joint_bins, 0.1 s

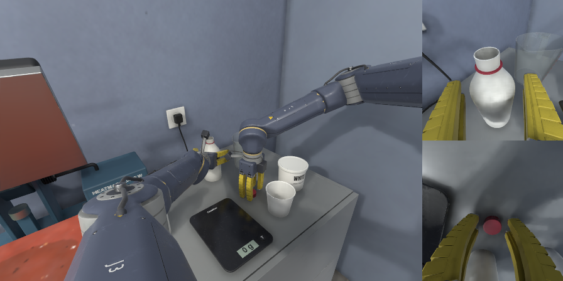R joints 67 62 -94 108 -133 83 -154, 484 -390 14, 0 0 -100, 0 -100 0, 53. L joints 68 -17 -104 44 -144 1 -136, 679 -404 111, 40 -85 -35, -90 -43 0, 104. Camera 198 149 532, 59 -68 -44, -78 -62 -7

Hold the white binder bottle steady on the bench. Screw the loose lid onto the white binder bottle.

128 128 128 128 128 128 128 121 128 128 128 128 128 128 128 241
